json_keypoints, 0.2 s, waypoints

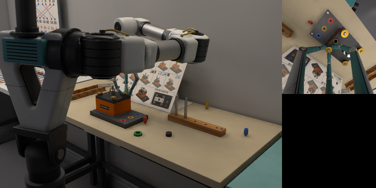R 534 -38 109, 0 1 -100, 14 99 1, 19, tips 0 -16 199, 14 7 199, -13 8 199. Base. Camera -668 -609 532, 88 36 -31, 38 -92 -1
{"arm": {"points": [533.9, -38.9, 228.6, 531.0, -57.3, 108.5, 536.5, -19.2, 108.7], "thumb": [0.0, -16.3, 199.4], "index": [13.6, 7.2, 199.3], "middle": [-12.9, 8.2, 199.1]}, "base": [0.0, 0.0, 0.000]}

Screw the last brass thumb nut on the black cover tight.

{"arm": {"points": [533.7, -39.6, 230.3, 532.7, -58.9, 110.2, 533.9, -18.8, 110.4], "thumb": [0.0, -16.6, 199.2], "index": [14.3, 7.4, 199.2], "middle": [-13.9, 9.2, 199.1]}, "base": [0.0, -0.1, 0.000]}
